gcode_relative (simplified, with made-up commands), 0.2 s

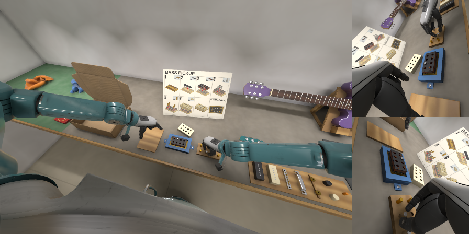R 409 -68 859, 0 0 -100, 70 72 0, 7, tips 15 31 124, 16 62 125, 7 44 74. L 393 233 934, 1 0 -100, -71 70 0, 68, tips 15 10 124, 15 -103 125, 6 -43 74. Base. Head 16 50. Camera 113 21 1455, 61 18 -77, 27 -96 0

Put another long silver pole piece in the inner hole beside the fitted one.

T1 G91 G1 X0.0 Y-0.1 Z-2.0 A0.0 B0.0 C0.0 S2.3
T1 M100 (thumb) 0.3 1.4 0.0
T1 M100 (index) 0.0 -2.8 0.1
T2 G91 G1 X0.0 Y0.0 Z0.0 A0.0 B0.0 C0.0 S68.2
